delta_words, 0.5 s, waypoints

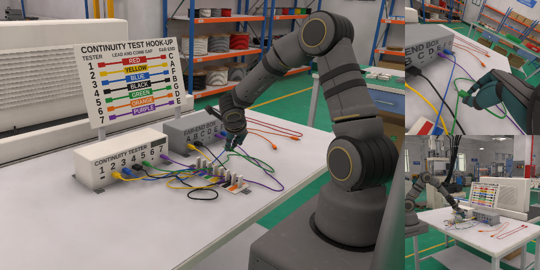R 106 456 1039, -27 93 24, 74 4 68, 2, tips 15 29 105, 14 49 106, 6 38 52. Base. Camera 525, 1 37 93, 100 -3 0

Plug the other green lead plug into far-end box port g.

R up 1 near 1 tipaway 0 close 2t501511497i501489496m500500500 B509475501
